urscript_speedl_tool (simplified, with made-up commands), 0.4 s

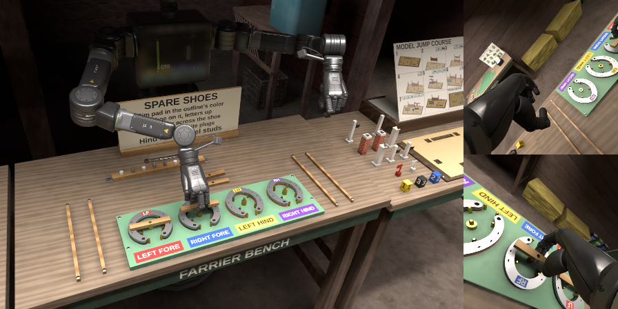R -40 850 895, 0 100 0, 41 0 -91, 13, tips 15 34 124, 24 62 125, 6 62 125, -10 43 56, -22 42 51. L 350 619 1111, 0 100 0, -7 0 100, 19, tips 17 -23 106, 17 -71 108, 6 -44 74, -10 -40 66, -22 -39 59. Base. Camera 920, 4 59 81, 100 -7 0

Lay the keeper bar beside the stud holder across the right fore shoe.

right: speedl(in_tool([0.001, -0.003, 0.007, 0.00, 0.02, -0.05]), a=5)
right: rq_move(255)
right: set_thumb([-0.002, -0.008, 0.003])
right: set_index([0.000, 0.003, -0.001])
right: set_middle([-0.001, 0.005, 0.002])
right: set_ring([0.000, 0.000, 0.000])
right: set_little([0.000, 0.000, 0.000])
left: speedl(in_tool([0.000, 0.000, 0.000, 0.00, 0.00, 0.00]), a=5)
left: rq_move(205)
left: set_thumb([0.000, 0.000, 0.000])
left: set_index([0.000, 0.000, 0.000])
left: set_middle([0.000, 0.000, 0.000])
left: set_ring([0.000, 0.000, 0.000])
left: set_little([0.000, 0.000, 0.000])
set_base([0.000, 0.000, 0.000])
